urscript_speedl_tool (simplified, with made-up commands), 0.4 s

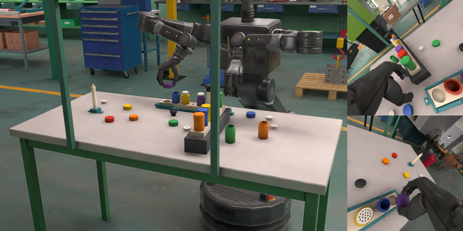R -42 522 1906, -1 100 0, -98 -1 -20, 32, tips 16 21 124, 24 68 125, 6 68 125, -10 43 56, -22 42 51. L 230 508 1714, -1 100 0, 39 0 92, 46, tips 15 -16 124, 24 -77 125, 6 -77 125, -10 -40 66, -21 -39 60. Base. Camera 632, -1 34 94, 100 3 0

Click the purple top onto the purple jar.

right: speedl(in_tool([0.122, -0.131, -0.028, -0.01, -0.01, -0.51]), a=5)
right: rq_move(210)
right: set_thumb([0.000, -0.001, 0.002])
right: set_index([0.000, 0.000, 0.000])
right: set_middle([0.000, 0.000, 0.000])
right: set_ring([0.000, 0.000, 0.000])
right: set_little([0.000, 0.000, 0.000])
left: speedl(in_tool([-0.217, -0.073, 0.021, -0.01, 0.00, -0.28]), a=5)
left: rq_move(133)
left: set_thumb([0.000, 0.000, 0.000])
left: set_index([0.000, 0.000, 0.000])
left: set_middle([0.000, 0.000, 0.000])
left: set_ring([0.000, 0.000, 0.000])
left: set_little([0.000, 0.000, 0.000])
set_base([0.000, 0.000, 0.000])
